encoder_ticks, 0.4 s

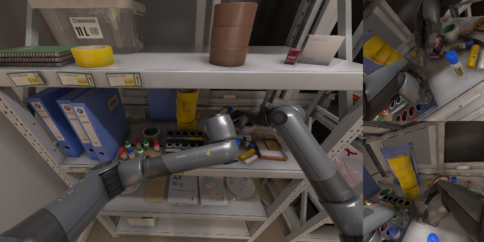R joints 28 43 -7 107 72 -70 41, 625 -173 1162, -8 70 -71, 100 10 -1, 35, tips 17 21 124, 26 73 125, 6 73 124, -13 40 67. L joints 59 15 -59 99 22 -99 76, 561 -104 1103, 4 0 -100, -100 0 -4, 35, tips 17 -21 124, 26 -73 125, 6 -73 125, -13 -40 67. Torso joints 764. Base. Camera 138 4 1535, 81 4 -58, 5 -100 0
2363,2536,1974,3265,2863,1250,2513,35,17,21,124,26,73,125,6,73,124,-13,40,67,2722,2218,1381,3176,2294,926,2909,35,17,-21,124,26,-73,125,6,-73,125,-13,-40,67,764,0,0,2048

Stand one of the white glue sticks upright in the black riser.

2360,2537,1977,3266,2865,1249,2511,35,17,21,124,26,73,125,6,72,125,-13,40,67,2725,2215,1380,3174,2294,924,2910,35,17,-21,124,26,-73,125,6,-73,125,-13,-40,66,763,50,-2,1995
